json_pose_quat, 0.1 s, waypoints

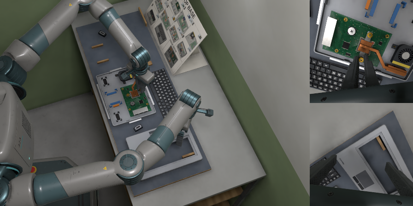R 746 51 970, 0 0 -100, -45 -89 0, 128. L 584 316 898, 0 1 -100, -66 75 1, 13. Base. Camera 525 -632 2510, 6 47 -88, 99 -11 1
{"right": {"position": [0.746, 0.051, 0.970], "rotation": [0.002, -0.973, 0.230, -0.001], "gripper": 0.128}, "left": {"position": [0.584, 0.316, 0.898], "rotation": [0.001, -0.355, 0.935, 0.003], "gripper": 0.013}, "base": [0.000, 0.000, 0.000]}

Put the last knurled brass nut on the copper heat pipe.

{"right": {"position": [0.745, 0.051, 0.971], "rotation": [-0.001, -0.974, 0.227, 0.002]}, "left": {"position": [0.584, 0.316, 0.888], "rotation": [-0.001, -0.351, 0.936, 0.001], "gripper": 0.000}}
